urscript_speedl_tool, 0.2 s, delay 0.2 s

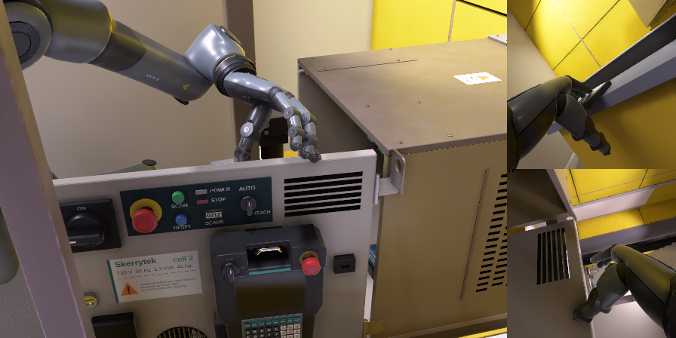R 12 329 622, -6 69 -72, 81 -39 -44, 96, tips 18 -9 122, 29 106 123, 6 107 125, -18 107 121. L -175 885 1418, 59 76 26, -66 65 -38, 96, tips 17 12 122, 29 -107 123, 6 -109 124, -18 -108 121. Camera 1456, -2 48 87, 100 5 0

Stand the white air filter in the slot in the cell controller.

speedl(in_tool([0.000, 0.000, 0.000, 0.00, 0.00, 0.00]), a=5) # right
rq_move(0) # right
set_thumb([0.000, 0.000, 0.000]) # right
set_index([0.000, 0.000, 0.000]) # right
set_middle([0.000, 0.000, 0.000]) # right
set_ring([0.000, 0.000, 0.000]) # right
speedl(in_tool([0.007, -0.024, -0.034, 0.00, 0.00, 0.00]), a=5) # left
rq_move(2) # left
set_thumb([0.000, 0.000, 0.000]) # left
set_index([0.000, 0.000, 0.000]) # left
set_middle([0.000, 0.000, 0.000]) # left
set_ring([0.000, 0.009, 0.004]) # left
